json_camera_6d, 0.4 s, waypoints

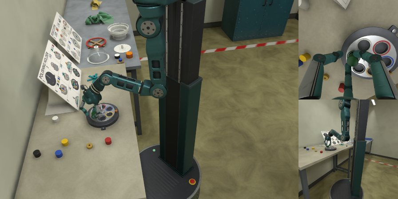R -314 75 1406, -15 78 60, 96 -3 28, 33, tips 0 -24 153, 21 12 153, -22 13 153. Base. Camera 1018, -4 -76 -65
{"arm": {"position": [-0.314, 0.075, 1.406], "rotation": [-0.237, -0.620, 0.748, 0.959, -0.029, 0.281], "gripper": 0.033, "thumb": [0.000, -0.024, 0.153], "index": [0.021, 0.012, 0.153], "middle": [-0.022, 0.013, 0.153]}, "base": [0.000, 0.000, 0.000]}

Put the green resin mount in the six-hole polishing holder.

{"arm": {"position": [-0.314, 0.074, 1.408], "rotation": [-0.238, -0.638, 0.732, 0.947, 0.017, 0.322], "gripper": 0.018, "thumb": [0.000, -0.024, 0.153], "index": [0.011, 0.006, 0.149], "middle": [-0.011, 0.007, 0.148]}, "base": [0.000, 0.000, 0.000]}
